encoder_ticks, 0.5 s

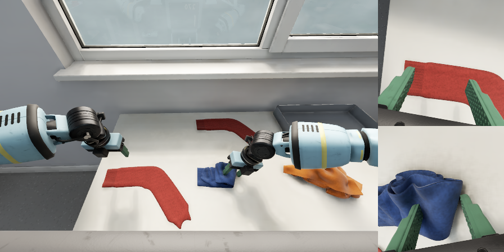R joints 100 44 -115 104 83 -47 -120, 429 -179 789, -1 27 -96, 0 -96 -27, 52. L joints 99 57 -99 113 -111 72 -120, 464 280 880, 17 0 -99, 0 -100 0, 70. Torso joints 463. Base. Head 0 48. Camera 156 0 1379, 67 0 -74, 0 -100 0
3181,2549,735,3232,2989,1508,686,52,3178,2698,927,3334,790,2864,682,70,463,0,0,2048,2048,2594

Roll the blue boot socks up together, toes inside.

3173,2540,724,3219,2989,1531,683,42,3177,2697,926,3332,790,2864,682,70,463,0,0,2048,2048,2593
